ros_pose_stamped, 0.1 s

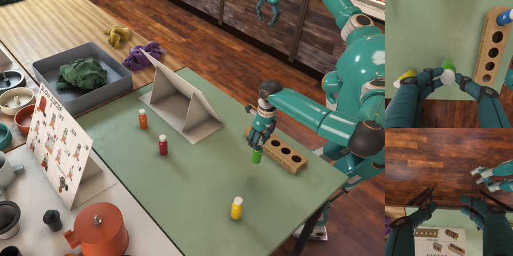R 453 -313 331, -1 0 -100, -85 53 0, 43, tips 0 -31 145, 12 29 146, -12 29 146. L 426 354 186, 0 1 -100, -64 -76 0, 18, tips 0 18 145, 12 -18 146, -12 -16 146. Base. Camera 509 1200 1052, 13 -70 -70, -98 -19 1
right_pose: {position: {x: 0.4533, y: -0.3132, z: 0.3309}, orientation: {x: 0.487, y: -0.873, z: 0.000, w: 0.003}}
right_gripper: {position: 0.0432}
right_thumb: {thumb_x: 0.0000, thumb_y: -0.0310, thumb_z: 0.1453}
right_index: {index_x: 0.0115, index_y: 0.0293, index_z: 0.1464}
right_middle: {middle_x: -0.0115, middle_y: 0.0293, middle_z: 0.1464}
left_pose: {position: {x: 0.4261, y: 0.3538, z: 0.1864}, orientation: {x: -0.939, y: 0.343, z: 0.002, w: 0.003}}
left_gripper: {position: 0.0177}
left_thumb: {thumb_x: 0.0000, thumb_y: 0.0178, thumb_z: 0.1453}
left_index: {index_x: 0.0115, index_y: -0.0180, index_z: 0.1462}
left_middle: {middle_x: -0.0115, middle_y: -0.0160, middle_z: 0.1458}
base: {forward: 0.0000, left: 0.0000, turn_left: 0.000}

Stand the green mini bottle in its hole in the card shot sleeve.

right_pose: {position: {x: 0.4532, y: -0.3134, z: 0.3311}, orientation: {x: 0.487, y: -0.873, z: -0.001, w: 0.003}}
right_gripper: {position: 0.0439}
right_thumb: {thumb_x: 0.0000, thumb_y: -0.0310, thumb_z: 0.1451}
right_index: {index_x: 0.0115, index_y: 0.0297, index_z: 0.1465}
right_middle: {middle_x: -0.0115, middle_y: 0.0297, middle_z: 0.1465}
left_pose: {position: {x: 0.4052, y: 0.3047, z: 0.1803}, orientation: {x: -0.939, y: 0.343, z: 0.003, w: -0.001}}
left_gripper: {position: 0.0033}
left_thumb: {thumb_x: 0.0000, thumb_y: 0.0058, thumb_z: 0.1410}
left_index: {index_x: 0.0115, index_y: -0.0073, index_z: 0.1425}
left_middle: {middle_x: -0.0115, middle_y: -0.0083, middle_z: 0.1429}
